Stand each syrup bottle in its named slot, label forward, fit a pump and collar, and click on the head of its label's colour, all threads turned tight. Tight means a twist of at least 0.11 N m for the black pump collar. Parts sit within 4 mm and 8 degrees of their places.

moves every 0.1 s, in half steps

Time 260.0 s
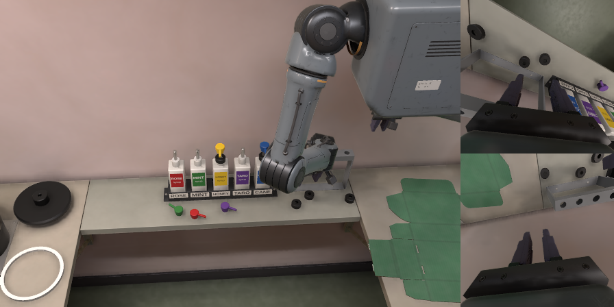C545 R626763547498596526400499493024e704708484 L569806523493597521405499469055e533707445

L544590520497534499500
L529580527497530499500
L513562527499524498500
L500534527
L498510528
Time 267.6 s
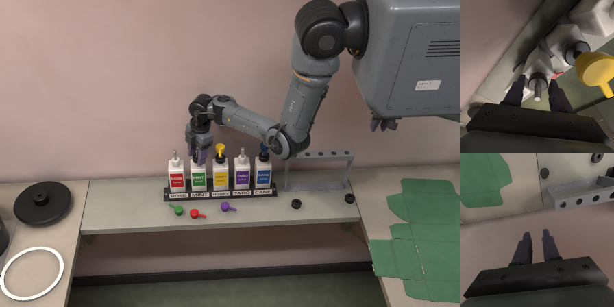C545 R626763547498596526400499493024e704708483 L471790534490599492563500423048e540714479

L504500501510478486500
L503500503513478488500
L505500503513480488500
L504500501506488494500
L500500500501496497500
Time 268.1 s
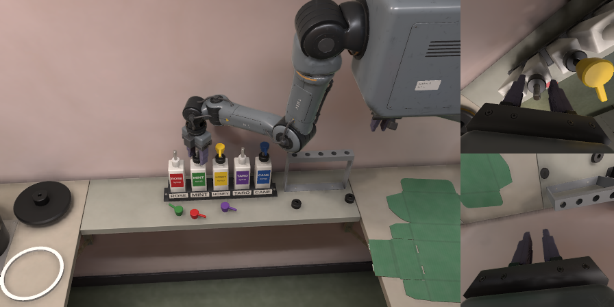C545 R626763547498596526400499493024e704708483 L472790535500600500575500434048e544713487

hold
L498500501500500500460
L500500500500500500460
L500500500500500500460
hold
hold
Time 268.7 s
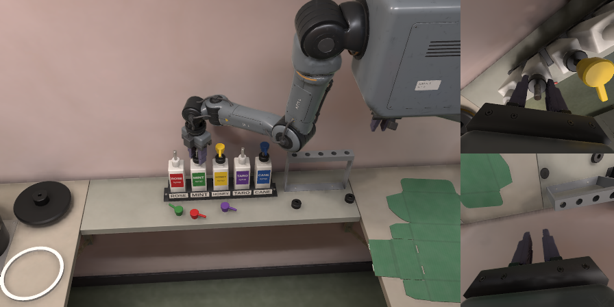C545 R626763547498596526400499493024e704708483 L472790535500600500575500434036e544713487

L500500500500500500464
L500500500500508500500
L500500500500544500500
L500500500500584500500
L499500498500604500500
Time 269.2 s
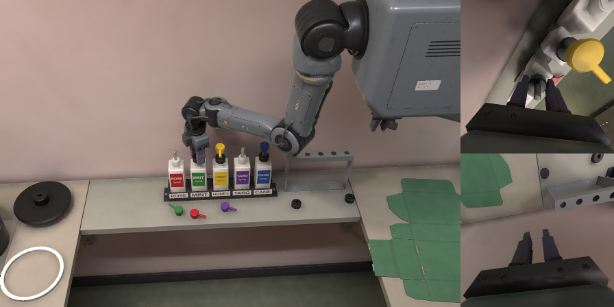C545 R626763547498596526400499493024e704708483 L472790535500600500540500408035e544714485

L500500500500606500500
L500500500500606500500
L500500500500606500500
L500500500500606500500
L498500501500606500500
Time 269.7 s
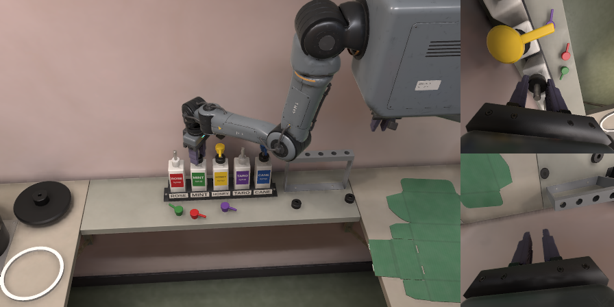C545 R626763547498596526400499493024e704708483 L472790535500600500443500418035e540714479

L498500501500606500500e470496484
L500500500500604500500
L499500498500604500500
L500500500500606500500
L498500501500606500500
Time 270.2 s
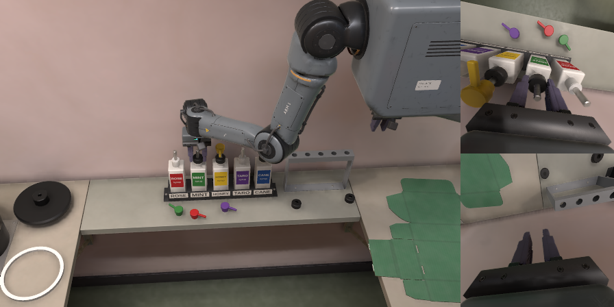C545 R626763547498596526400499493024e704708483 L472790535500600500400500505035e532712475

L498500501500606500500
L500500500500606500500
L500500500500606500500
L498500501500606500500
L498500501500604500500
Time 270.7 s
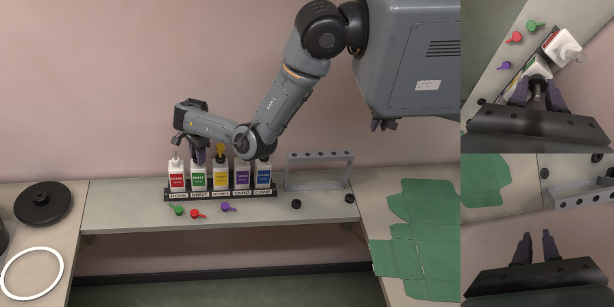C545 R626763547498596526400499493024e704708483 L472790535500600500452500588035e516708471

L500500500500604500500
L500500500500606500500e445470490
L500500500500606500500
L500500500500604500500
L500500500500606500500e456468499
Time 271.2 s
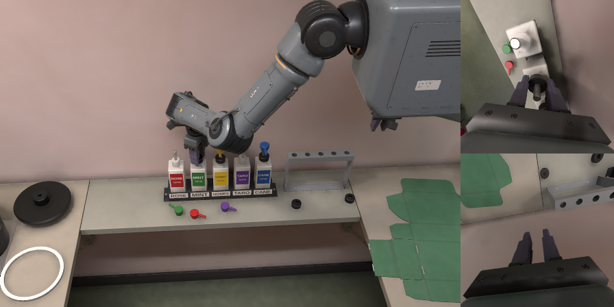C545 R626763547498596526400499493024e704708483 L472790535500600500549500587035e501699468

L500500500498592501512
L500500500498516501500
L497500499500436500500
L500500500500398500500e546534500
L501500502500392500500
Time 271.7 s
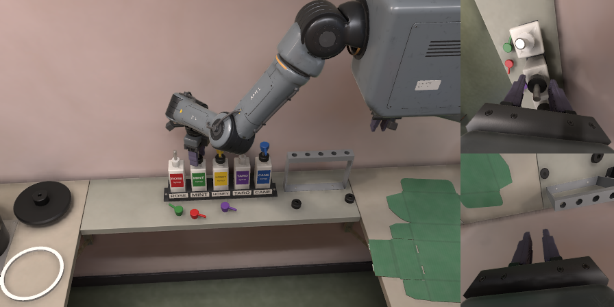C545 R626763547498596526400499493024e704708483 L472790535500600500525500597047e502699468

L503502501500394500500
L500500500500394500500e557532508
L500500500500392500500
L500500500498394501500
L500500500499394503500
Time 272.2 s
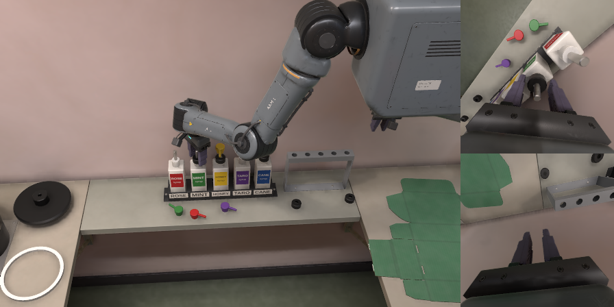C545 R626763547498596526400499493024e704708483 L472790535500600500430500572047e516708471

L500500500501394502500e563524514
L502502499500394500500
L500500500500394500500
L498498501501396502500
L499500498498396501500
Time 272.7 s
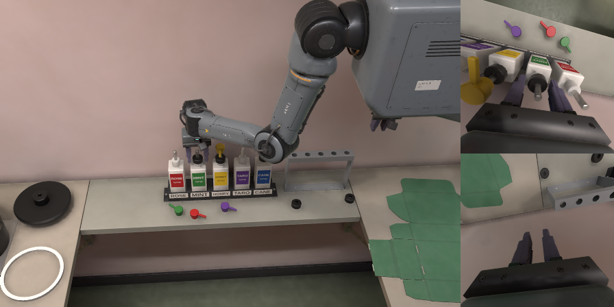C545 R626763547498596526400499493024e704708483 L472790535500600500402500479047e532713475

L500500500500394500500
L499500503501394502500
L500500500499396503500
L500500500500396500500
L501500502500394500500
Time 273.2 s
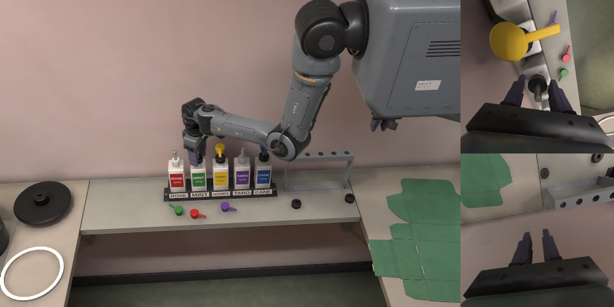C545 R626763547498596526400499493024e704708483 L472790535500600500467500406047e540714479

L498500501500394500500
L498500501501396502500
L500500500499394503460
L503500501498394501460
L500500500500402500460
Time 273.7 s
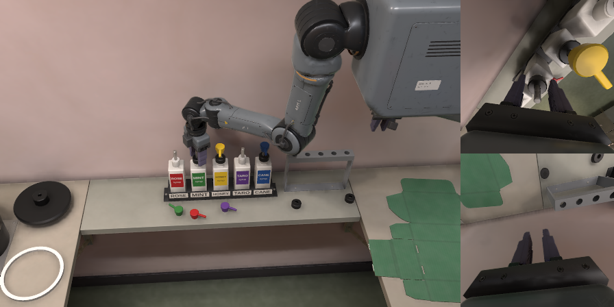C545 R626763547498596526400499493024e704708483 L473790535500600500562500422045e544714485

L497500499500440500500
L499500498500480500462
hold
hold
hold
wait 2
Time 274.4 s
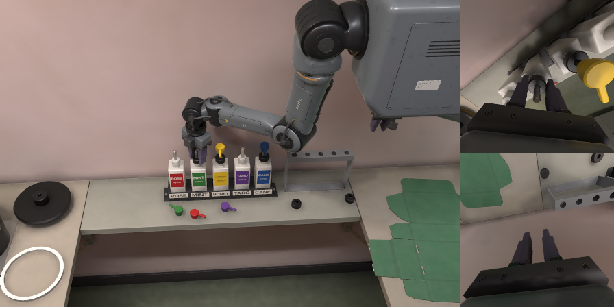C545 R626763547498596526400499493024e704708483 L472790535500600501575500434035e545713487

hold
L500500500498544501500
L500500500498590501500
L499500498500606500500
L497500499500606500500
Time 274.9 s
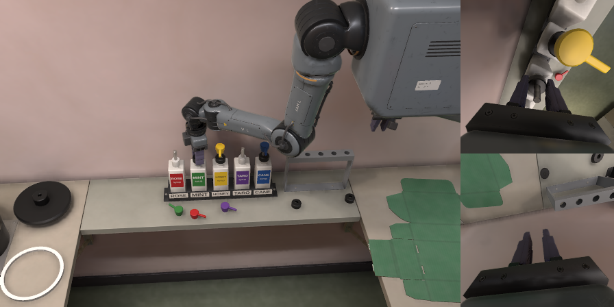C545 R626763547498596526400499493024e704708483 L473790535500600500521500402035e543714483

L497500499498606501500
L497502499500606500500
L499502498500608500500
L499502498500606500500
L500502500498606501500
